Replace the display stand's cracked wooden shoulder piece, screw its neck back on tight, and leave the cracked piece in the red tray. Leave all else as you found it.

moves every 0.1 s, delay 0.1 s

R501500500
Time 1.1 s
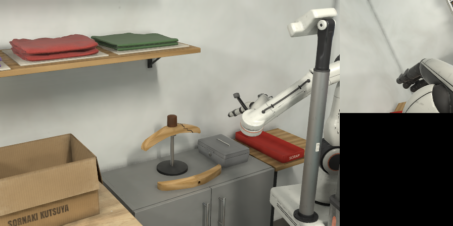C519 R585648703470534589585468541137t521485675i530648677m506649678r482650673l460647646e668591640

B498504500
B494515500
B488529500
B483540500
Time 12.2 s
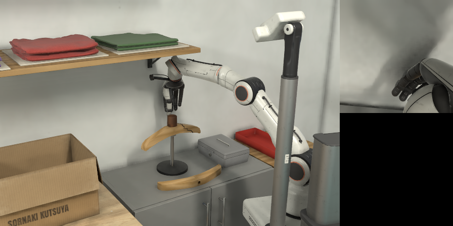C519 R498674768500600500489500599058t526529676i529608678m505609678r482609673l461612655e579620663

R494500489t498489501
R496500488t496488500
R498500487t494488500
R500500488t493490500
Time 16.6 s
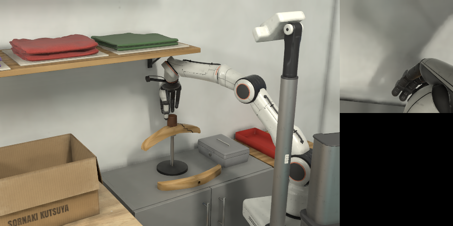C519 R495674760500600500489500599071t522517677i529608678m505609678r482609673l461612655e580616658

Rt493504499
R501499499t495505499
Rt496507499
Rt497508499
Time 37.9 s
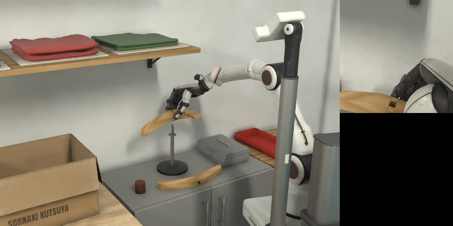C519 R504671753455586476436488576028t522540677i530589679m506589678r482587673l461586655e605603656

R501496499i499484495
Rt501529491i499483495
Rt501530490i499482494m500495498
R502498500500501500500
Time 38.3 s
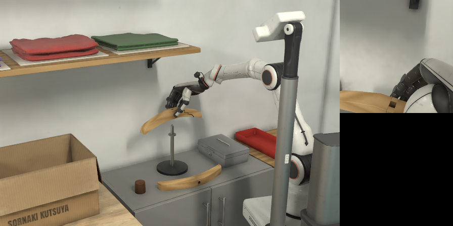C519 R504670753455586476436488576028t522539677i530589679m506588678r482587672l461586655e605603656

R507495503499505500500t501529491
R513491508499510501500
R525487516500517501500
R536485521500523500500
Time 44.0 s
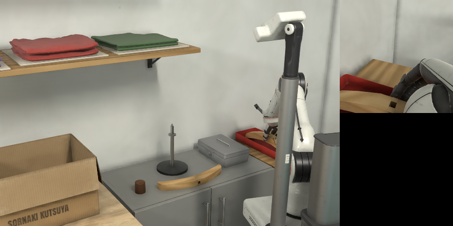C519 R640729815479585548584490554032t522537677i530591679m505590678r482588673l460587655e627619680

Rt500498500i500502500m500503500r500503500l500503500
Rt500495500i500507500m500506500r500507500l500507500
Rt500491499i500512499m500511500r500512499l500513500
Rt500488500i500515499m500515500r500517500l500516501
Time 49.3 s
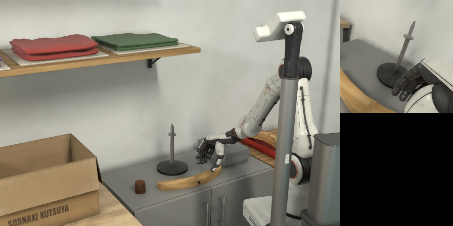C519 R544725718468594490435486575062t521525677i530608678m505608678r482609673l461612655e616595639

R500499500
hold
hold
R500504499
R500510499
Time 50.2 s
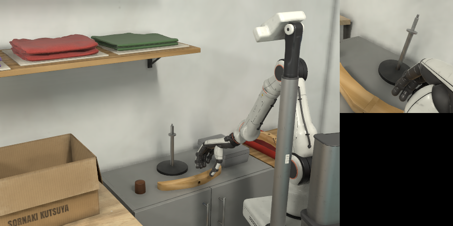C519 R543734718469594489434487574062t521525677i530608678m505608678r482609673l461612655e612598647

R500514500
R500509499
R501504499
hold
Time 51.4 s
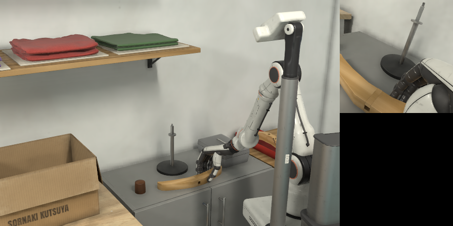C519 R542740719468594489434487574039t522535678i530595679m505595678r482594673l460595655e611600651

Rt503538486i499483494m501493496r501495498
R501497500t503536488l501499500
R501492500t502536488i499480494m500490497l501497499
R500485500i499479494
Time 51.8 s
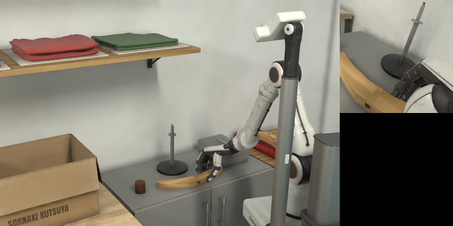C519 R542739719469594489434487574037t523538676i529596678m506595677r482594673l461595655e611600651

R500478499501499500500r500496499l500498500
R499470498502495499500l499500500
R497465497504489498500
R495464495506483496500
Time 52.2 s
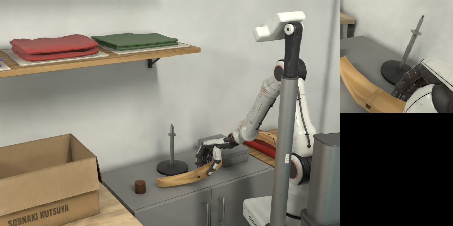C519 R541728718471595490428485568036t523538676i529596678m505595677r482593672l461594655e614596642

R493466492507478494500i500479494m501491498l500498500
R491468492508476493500
R490471491509475491500
R490474491510475490500
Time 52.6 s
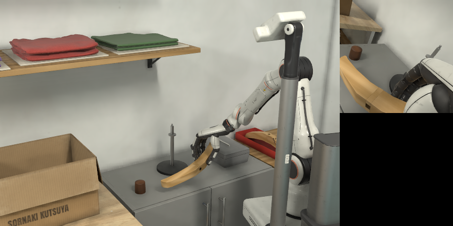C519 R538715715486599496408489538036t523538676i529596678m506594677r482593672l461593655e616594635

R490476492510475490500
R491478493510476489500
R491479494510477488500t500536488m500491497
R490480495511477487500
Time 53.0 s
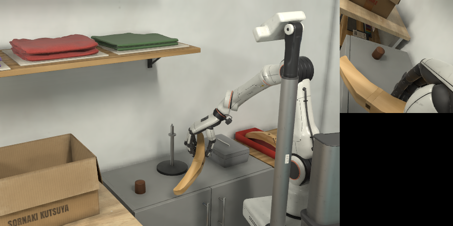C519 R535705713503599511400503502036t523538676i529596678m506594678r482593672l461593655e615593632

R490482497511478487500
R490483498512478487500
R490483500513479486500
R489483501513479486500
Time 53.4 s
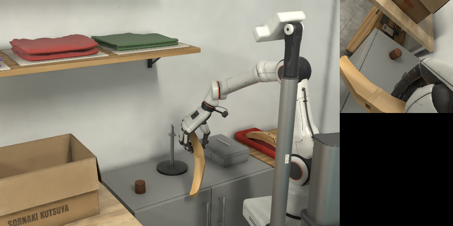C519 R531698714517593534408527473036t523538676i529596678m506594677r482593672l461593655e612593632

R488484503513479487500
R487486505514480487500
R487486506515481487500
R486486506515480486500t499535488l501498500
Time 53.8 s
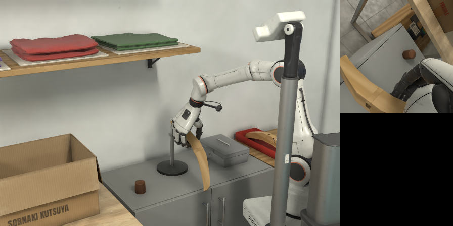C519 R525691717521578559427553456036t523538676i529596678m506594677r482593672l461593655e607594632

R486486508515480486500
R485486510515481486500
R484487511516481487500
R484488512516481487500
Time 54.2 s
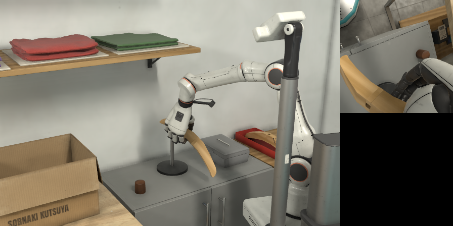C519 R518685723515558580455576453036t523538676i529596678m506594677r482593672l461592655e601596632

R483488513516481486500
R483488514516481486500
R483489515516481486500
R483489517517481486500t498535488l500499500
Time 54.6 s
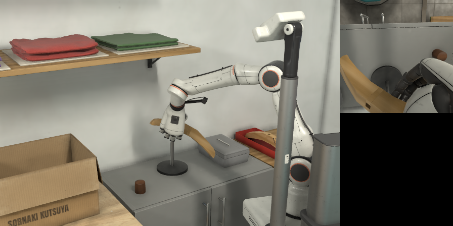C519 R509679730499535594485593465036t523538676i529596678m506594677r482593672l461592655e596598632

R482490518517481486500
R483491519516481486500
R484492520515481487500
R488494517513484489500
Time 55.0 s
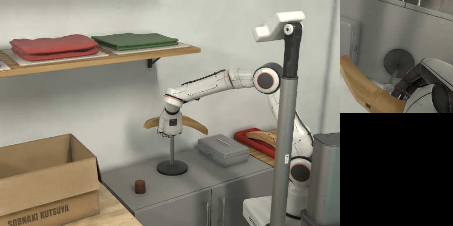C519 R499674739477514596512599489036t523538676i529596678m506594677r482593672l461592655e591600634

R492495512509489492500
R496496507505493495500
hold
R502499499501500499500t497535488i500479494
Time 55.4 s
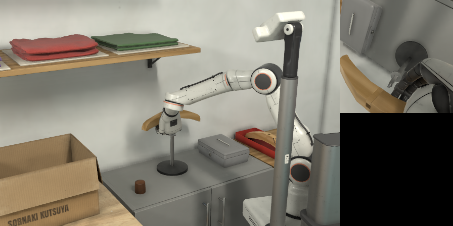C519 R496673743467508594521598499036t523538676i529596678m506594677r482593672l461592655e591600635

hold
hold
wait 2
R502498500
hold
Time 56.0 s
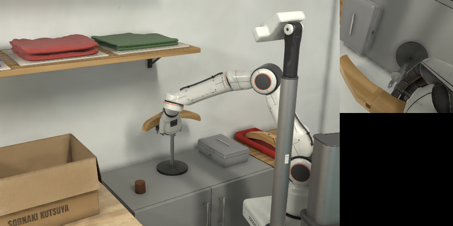C519 R496673743467508594522598499036t522538676i529596678m506595677r482593672l461592655e590600635

hold
R502498499
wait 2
R500503498502501499500
R498507496504501497500
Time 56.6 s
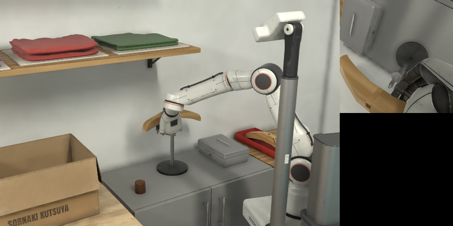C519 R496673743467508594522598499036t522538676i529596678m506595677r482593672l461592655e590601635

R496511494505501496500
R496512494505502496500
R498512496504502497500
R499509497
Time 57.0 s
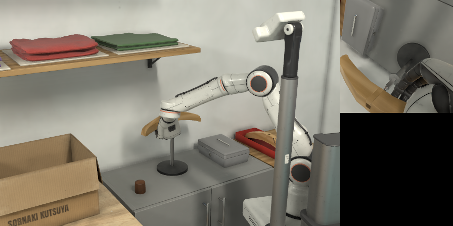C519 R494678741470504595527596504036t522538676i529596678m506595677r482593673l461592655e584604635

R501507498
R502505499
R502504498t496535488m500492498l499499500
R502504498
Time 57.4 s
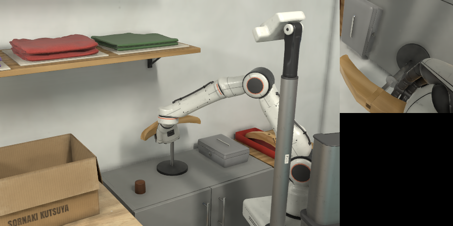C519 R494682741470503595527596505036t522538676i529596678m506595677r482593673l461592655e583604636

R502503499
R501501500
R500500501
R500501501
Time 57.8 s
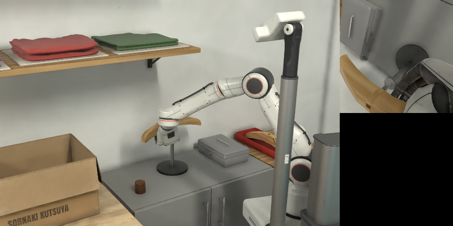C519 R494684741470503595527596505036t520538676i529596678m505595678r482593673l460593655e583605636

R501502500
R502503499
hold
R501499499t499534488i501479494l501499499
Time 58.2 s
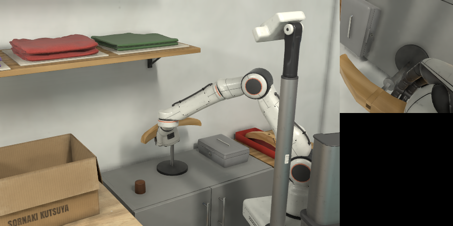C519 R494685741471503596527596505036t520538676i529596678m505595678r482594673l460593655e582605636

hold
hold
R502500500501500500500i499480494l500497500
R502503500501500501500
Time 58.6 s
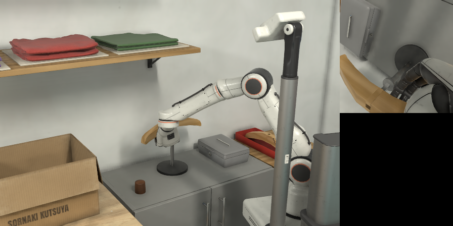C519 R494685741470503595527596505036t520538676i531596678m505595678r482594673l461594655e582605636

R502507499501500502500
R501510499501499502500
R501512500
R502512500t500534488
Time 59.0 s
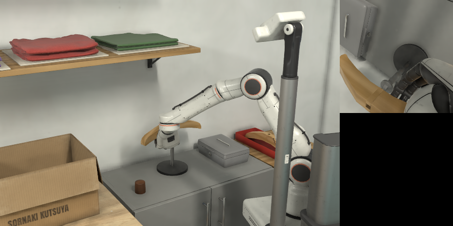C519 R494689741470501595525597506036t520538676i530596678m505595678r482594673l461593655e581606637

R501511500
R501509500
R501505500
R501503500
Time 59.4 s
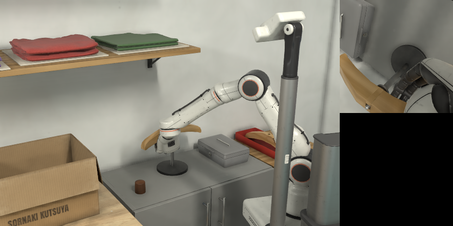C519 R494694741470501595525597507036t520538676i530596678m505595678r482594673l461593655e579607638

hold
hold
R501501499t500527492i500485496m500494498r500497499l500499500
R502501499t500509498i500495499m500498499r500499500
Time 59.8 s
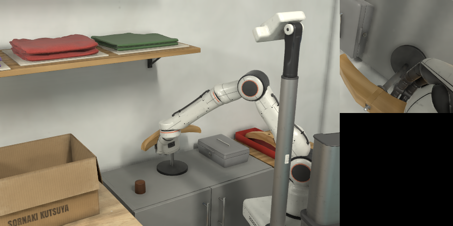C519 R494695741470501595525597507036t520538676i530596678m505595678r482593673l461593655e579608638

R502500499t500499500i500501500m500501500r500501500l500501500
R503500498t500499500i500502500r500502500
R505500495t500499500i500502500m500502500r500503500l500503500
R508499491t500499500i500502500m500503500r500503500l500503500
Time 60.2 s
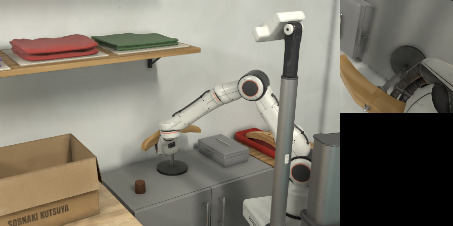C519 R495695740469501595525597507042t520534677i530597678m505596678r482595673l461595655e580607637

R513499485499501501500t500496499i500506500m500507500r500507500l500507500
R515500480498502502500t501490500i500511500m500511500r500512500l500516500
R511502474495506506500t501488500m500510500r500512500l500515500
R503505470490510511500t501493500
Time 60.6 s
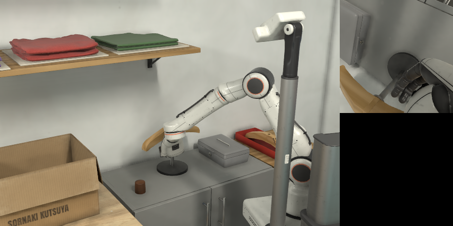C519 R500696731473504596521598502061t521525676i530608678m505607678r482607673l461610655e584604634

R494508468485516517500t500499500
R486510468481520522500i499500500
R481512471479522523500
R480511475479523523500
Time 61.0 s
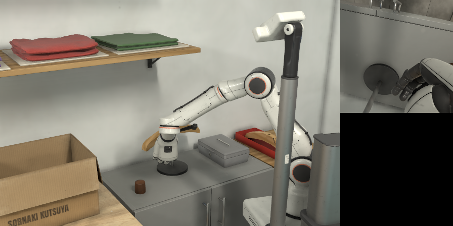C519 R496702718496525597488596475064t521523676i530609678m505609678r482610673l461612655e582604632

R479510479479524523500
R478509481479524524500
R478508484479524523500
R479506486479524522500
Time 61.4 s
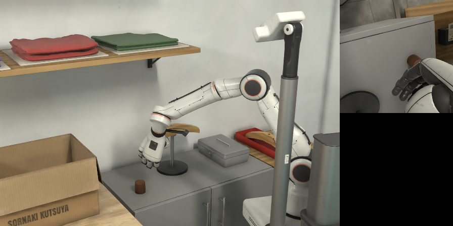C519 R488708708516555582446574461064t521524676i529609678m505609678r482610673l461612655e580606634

R479506487479525522500
R480506487479525521500
R480506488479525521500
R480506489479525520500
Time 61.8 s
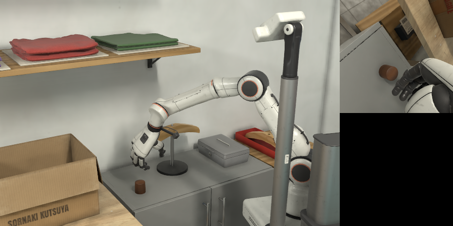C519 R479713701521582553414541470064t521524676i529609678m505609678r482610673l461612655e579608638

R480508489478526519500
R480509489478526519500
R482512489479526518500
R485513489480524515500
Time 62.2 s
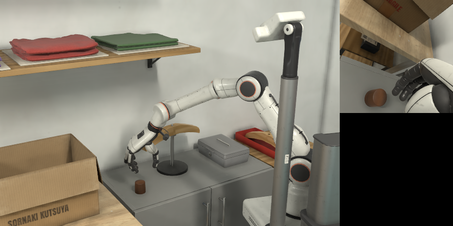C519 R469718694510598517401510499064t521524676i529609678m505609678r482610673l461612655e579609642

R489512492485518511500
R493508495491512507500
R497503497496506504500
R500500499499502502500
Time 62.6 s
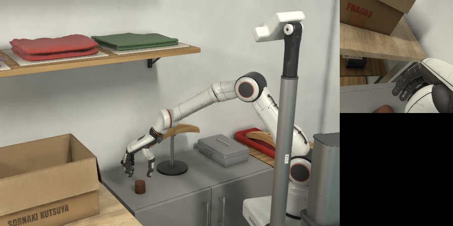C519 R465722691501600500402501518064t521524676i529609678m505609678r482610673l461612655e578610643

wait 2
R501499499
hold
R500499499
R500499498
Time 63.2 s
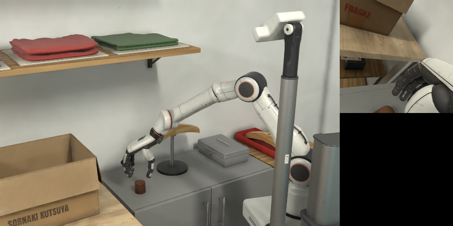C519 R465722691500600500402500518064t521524676i529609678m505609678r482610673l461612655e578610643

hold
hold
hold
R501504500
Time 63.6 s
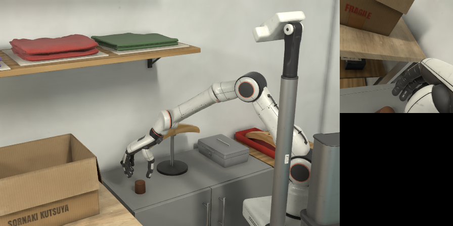C519 R465723690500600500402500518064t521524676i529609678m505609678r482610673l461612655e578610643

R502510501
R503517501
R503521502
R502522501
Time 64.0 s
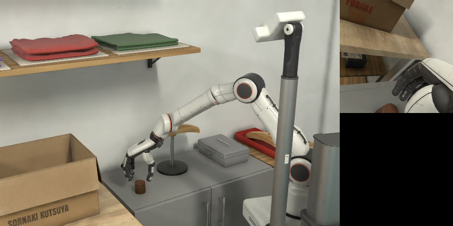C519 R465730691500600500402500518064t521524676i529609678m505609678r482610673l461612655e576613645

R502520501
R502514500
R502508500
R501503500
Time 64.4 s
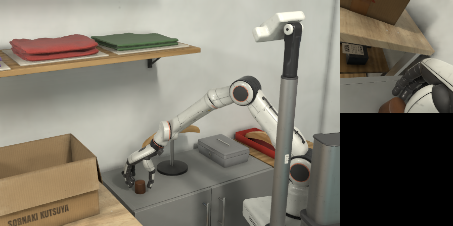C519 R465737691500600500402500518064t521524676i529609678m505609678r482610673l461612655e573615647

hold
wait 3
Rt500503500i500498500m500497500r500497500l500498500
Rt500508500i500492500m500491500r500491500l500493500
Rt500512500i500489500m500488500r500488500l500489500
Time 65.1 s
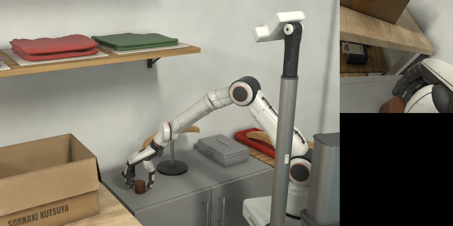C519 R465737692500600500402500518061t521525676i529608678m505607678r482608673l461611655e573615647

Rt500511500i500489500m500488500r500488500l500489500
Rt500508500i500496500m500495500r500494500l500496500
Rt500498500i501500500m501499499r500496500l500495500
Rt501505499i500498500m501498499r500497500l500495500
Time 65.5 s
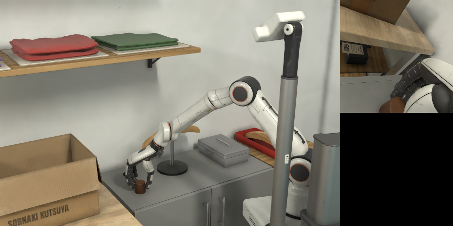C519 R465737692500600500402500518043t521534677i530598678m505598679r482596673l461600655e573615647

Rt501512497i500494498m500495498
R501498499t501517496i499491498m500494498
R501495499
R502489499t501516496i500491498m500493498r500498500l500499500
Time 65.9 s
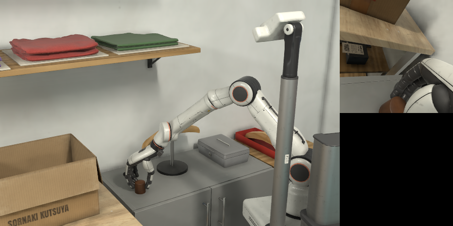C519 R465737691500600500402500518041t522536676i530597678m505598678r482593673l461595655e573615647

R503478499501498500500t501515497
R505467499502496500500
R508456500503493501500
R512449501503490500500
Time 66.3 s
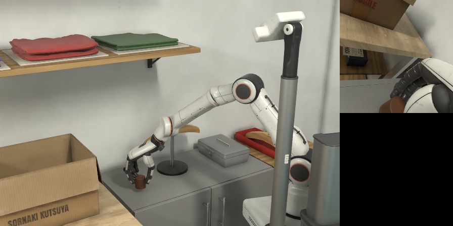C519 R467726691500600502401500514040t522536676i530597678m505598678r482591673l461595655e579610644

R514443504503488500500
R515441508502487499500
R517443514500488499500
R519446520498490499500
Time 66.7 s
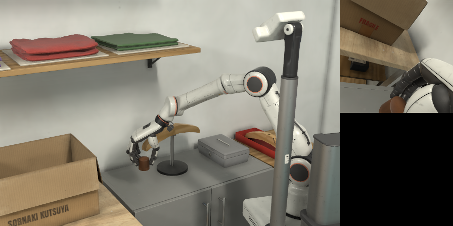C519 R473702694499600507400499496040t522536676i530597678m505598678r482591673l461595655e588604642

R520448527497491499500
R520453533497494499500
R521459539497496499500
R522465544
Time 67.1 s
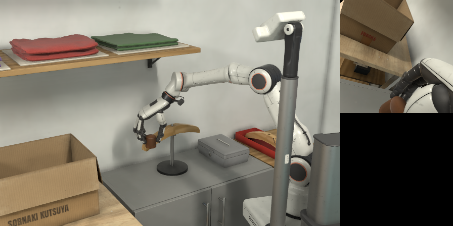C519 R481681706498600504401499485040t522536676i530597678m505598678r482591673l461595655e591604647

R521472549498500499500
R521478552498501499500
R521487554498502499500
R521493556499503499500t500515496
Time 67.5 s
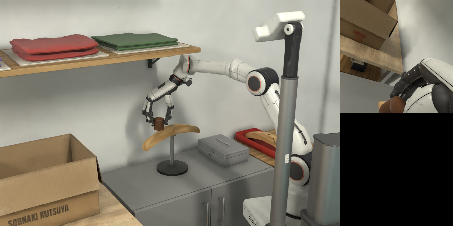C519 R490670728499600501401499484040t522536676i530597678m505598678r482591673l461595655e589612660

R519500554499503499500
R517504549
R513507536500501500500
R509506522
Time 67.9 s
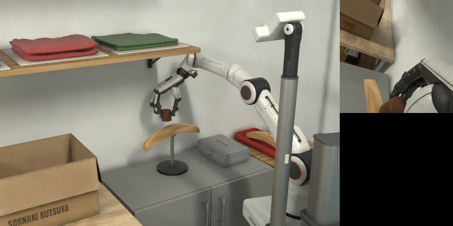C519 R498670750500600500401500488040t521536676i530597678m505598678r482591673l461595655e587628676

R505502510
hold
hold
hold
